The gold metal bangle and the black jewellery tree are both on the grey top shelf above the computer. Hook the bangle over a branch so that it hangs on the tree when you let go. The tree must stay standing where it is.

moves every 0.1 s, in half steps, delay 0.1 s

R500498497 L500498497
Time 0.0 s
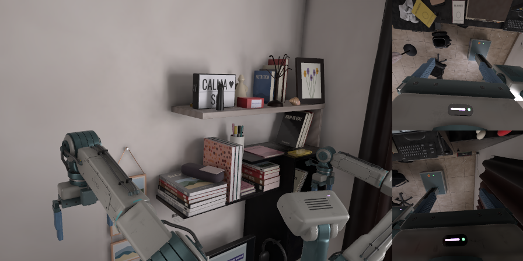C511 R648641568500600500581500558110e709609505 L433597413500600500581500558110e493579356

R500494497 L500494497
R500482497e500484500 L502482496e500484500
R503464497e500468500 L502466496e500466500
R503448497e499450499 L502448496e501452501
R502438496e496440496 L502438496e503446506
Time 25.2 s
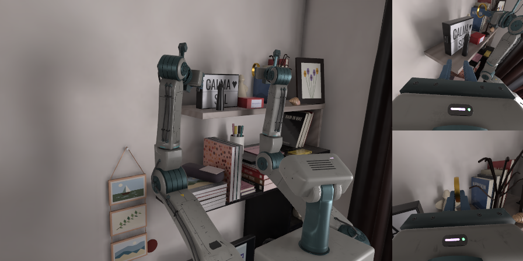C511 R571495597478491597598500522011e581589544 L500510516533528590594504465028e480584469

R524498500
R542498502
R556500505
R563502507
R562506508
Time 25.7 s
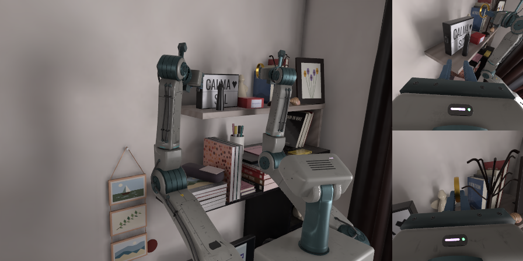C511 R578495599478491597598500522011e585589547 L499510516533528590594504465028e480584469

R555512506
R546520506500502500500
R539524504
R534528504 L499498496501500499500
R530528503
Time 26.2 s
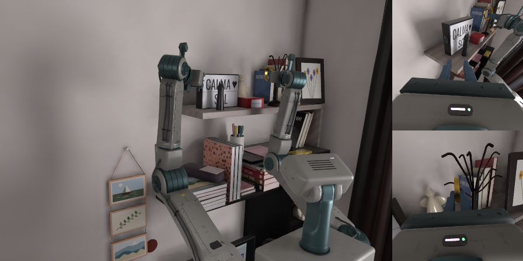C511 R588500601479491597598500521011e591593552 L500510516533528590594504465028e480584469

R525526501
R518520499 L502498496
R511512498
hold
hold
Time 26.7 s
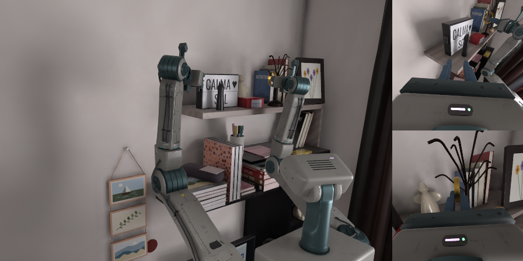C511 R592504602479491597598500521011e593597555 L500510516533527590594504465028e480584469

hold
hold
hold
hold
R500498494
hold
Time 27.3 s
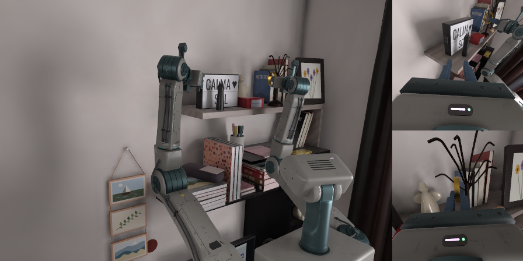C511 R592504602479491597598500521011e593597555 L500510516533527590594504465028e480585469

R499498496
hold
hold
R502498496500500500521
R502498496
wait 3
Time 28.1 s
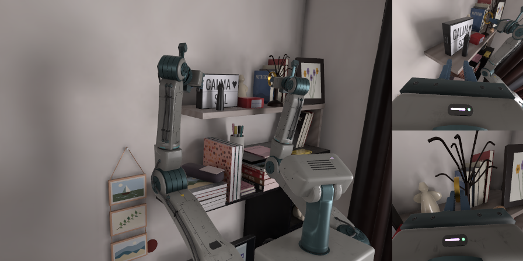C511 R592504602479491597598500521023e593598555 L500510516533527590594504465028e480584469

hold
R500496492
R502498485
R505498470
R509500459501500501500
